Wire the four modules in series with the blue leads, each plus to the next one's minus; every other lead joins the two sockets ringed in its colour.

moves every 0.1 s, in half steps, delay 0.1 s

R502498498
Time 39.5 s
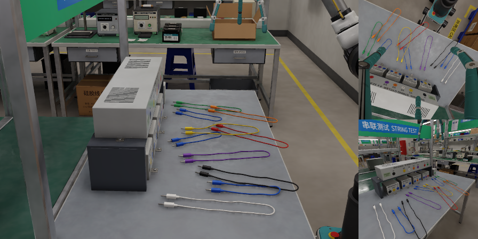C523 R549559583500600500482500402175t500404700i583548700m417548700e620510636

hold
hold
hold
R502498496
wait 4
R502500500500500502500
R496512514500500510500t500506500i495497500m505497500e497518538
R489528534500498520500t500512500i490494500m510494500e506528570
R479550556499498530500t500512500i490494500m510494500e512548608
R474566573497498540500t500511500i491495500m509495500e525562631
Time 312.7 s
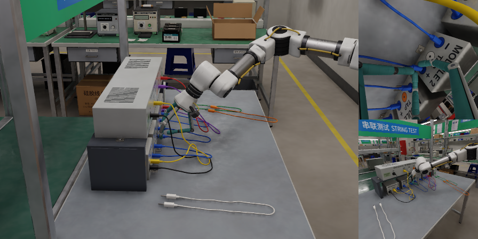C523 R482661585444583503417444504025t500484668i520500693m480501692e598581634

Ri502507504m498507505
Ri497507505m503506505
Ri494504504m505503504
Rm504502502
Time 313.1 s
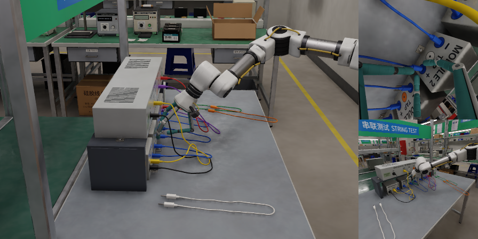C523 R482661585444583503417444504026t500484668i519509698m481509698e598581634

Ri498501502
hold
Ri498501501
Ri498502500
Ri498503500
Ri498504500
R504498498i499504500
R518500498i500505500
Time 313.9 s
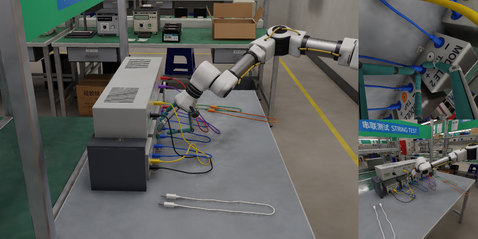C523 R482661585444583503417444504024t500484668i516509699m482510699e598581634

R534504498502500502500i501505500
R543506497i503502500
R543506495500498502500i501498500
Ri500496500
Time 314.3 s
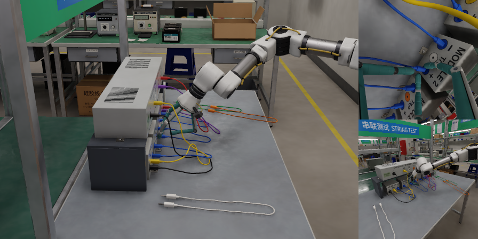C523 R487662585443582503418443504026t500484668i518514699m483510699e601582637

hold
R508498497
Rm500500501
hold
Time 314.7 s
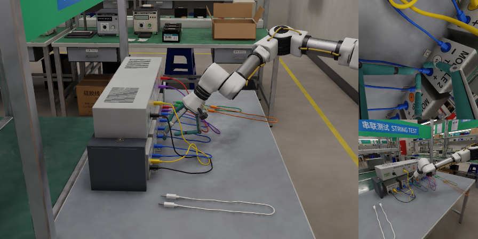C523 R489662585443582502418443504025t500484668i517510699m482510699e602582639

hold
Ri494497501m507497501
Ri488493496m512494496
Ri488493496m512493496
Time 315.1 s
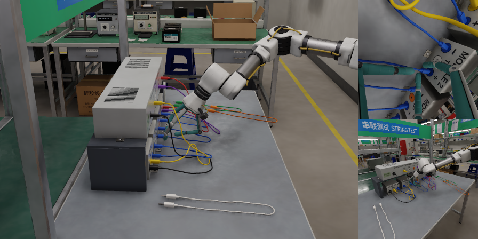C523 R489662585443582502418443504012t500484668i509505698m491505698e602582639

Ri489493495m512493495
Ri489494495m511493495
Ri488495495m511495495
hold
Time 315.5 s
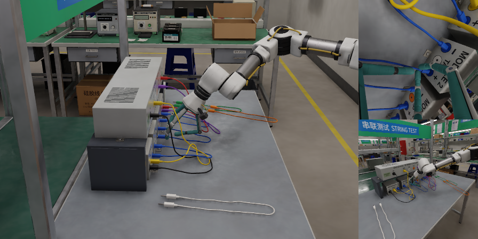C523 R489662585443582502418443504008t500484668i507502696m493502697e602582639

Ri489497496m510497496
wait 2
R496494498e497496494
R488492499e491494487
R478490500
R472488499
R466488500
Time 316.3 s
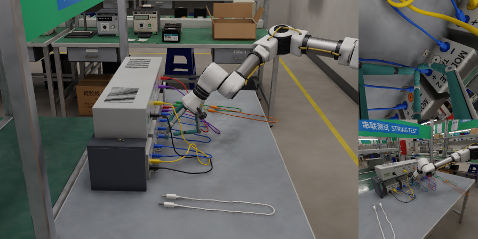C523 R488662585443582502418443503008t500484668i507498695m492498696e600581637

R460486500
R456486501i491507499m510506499
R456484501i495510501m506509501
R462486500i492509500m508510501
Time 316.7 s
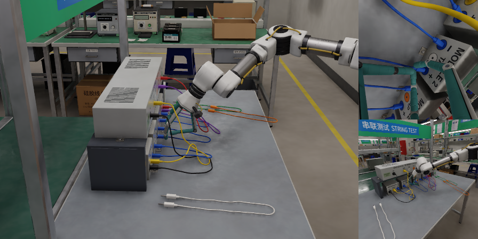C523 R483661585444583502417444503017t500484668i508488693m492487693e598581634

hold
hold
hold
hold
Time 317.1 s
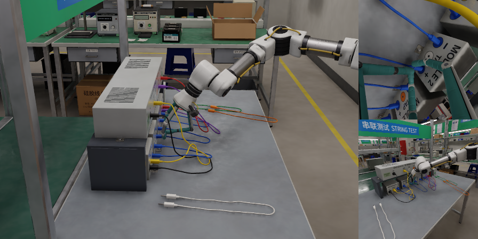C523 R482660585444583502417444503024t500484668i508483691m493482691e598581632

R498496500
R512500499
R526504499
R532506498e515500524
R527504497
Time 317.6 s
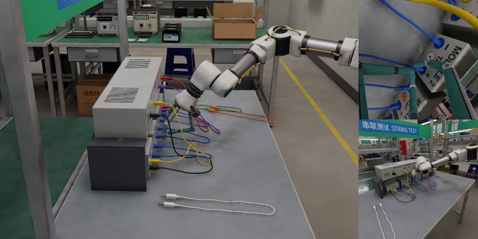C523 R485661585443582502418443503012t500484668i508493694m493493695e599582635

Ri490502497m508504498
Ri489497496m510498497
R506498499i490495495m511496496
hold
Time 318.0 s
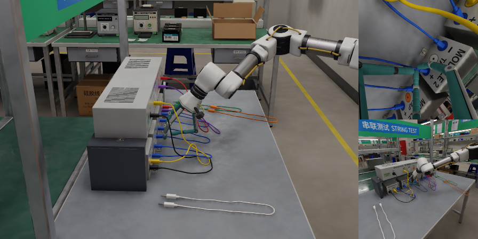C523 R486661585443582502418443504009t500484668i508497695m492497696e600581637

Ri491497496m510498496
Ri505503499m495503499
hold
Ri505503499m495502499
Ri507506501m493505501
Ri507508503m493508503
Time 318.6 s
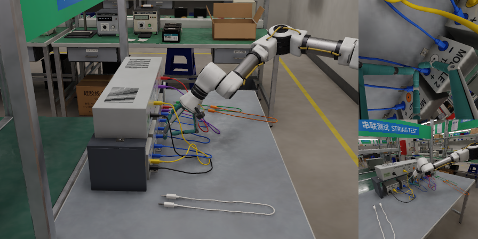C523 R487662585443582502418443504015t500484668i513501694m487500695e600581637

Ri502506503m496507503
Ri499504503m499505503
Ri499502502
Ri501502502m501502501
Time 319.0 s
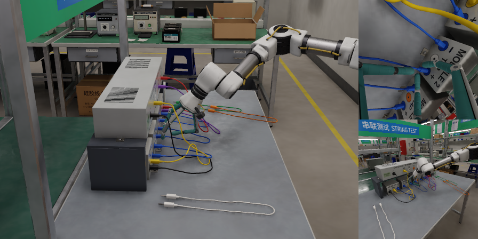C523 R487661585443582502418443504023t500484668i516509698m482509699e600581637

Ri501501501
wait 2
R514476498
R527452497
R539412496
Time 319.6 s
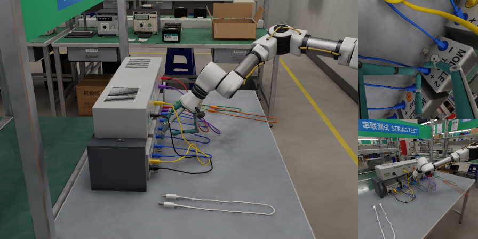C523 R488659585443582502418443503025t500484668i517510699m483510699e601580638

R543382495e527442525
R541360494e528434521
R537348494502502500500e525424511
R531344489502504500500e520430502
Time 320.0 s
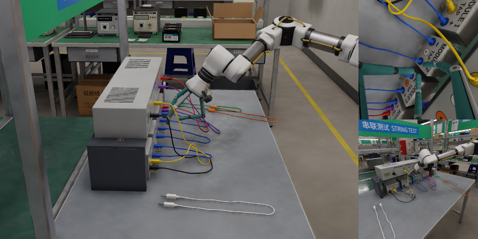C523 R494637584442582503418442504025t500484668i517510699m483510699e606570642

R526346479e513428489
R524360450500504500500e497434470
R521382418500504498500e485436450
R519416383500506498500
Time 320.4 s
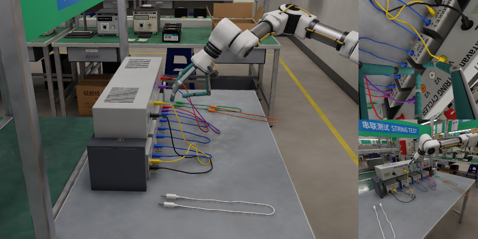C523 R498617577443582504418442505025t500484668i517510699m483510699e607559639

R515450361
R513476346502506500500e451474398
R511490342e450484392
R512494340500504502500e454484384
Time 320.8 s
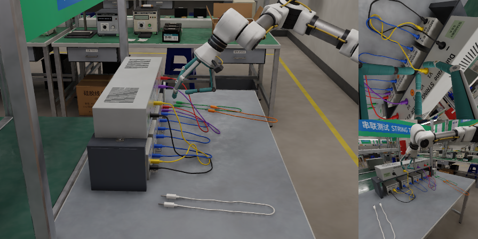C523 R499613557443582506418443507025t500484668i517510699m483510699e600554623

R512496340500504502500
R512498340500504500500
R510498338500504500500
R512500338500504500500e471502360
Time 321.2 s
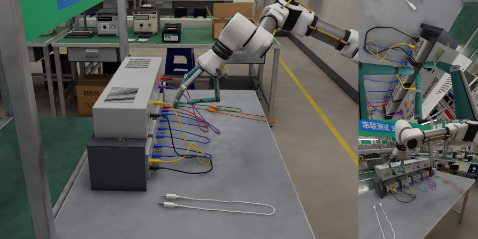C523 R500612530443582508419443509025t500484668i517510699m483510699e593552604

R512500338500504502500e478504355
R512498340500504502500e488510356
R511500344e492516352
R509500364e500518371
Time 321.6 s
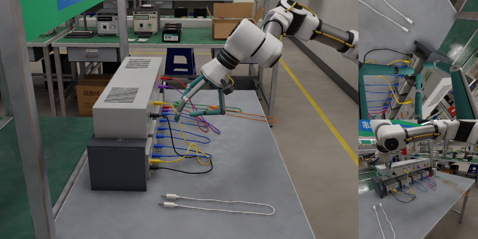C523 R502613506443582509419443511025t500484668i517510699m483510699e591553581

R510500392e503516396
R508498430
R506498464
hold
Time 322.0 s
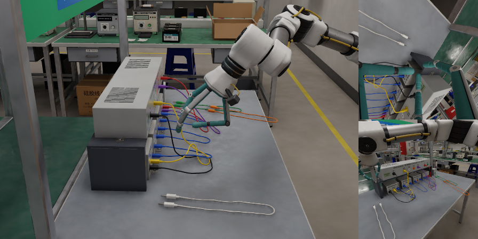C523 R502613495443582509419442511025t500484668i517510699m483510699e591554568

hold
hold
R504498498500500500500
R502498498
R500508500
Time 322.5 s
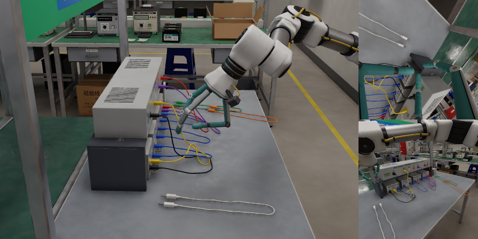C523 R502613495443582509419442511025t500484668i517510699m483510699e591555568

R498528500
R494558503
R489592505e483550504
R487614507e483556506
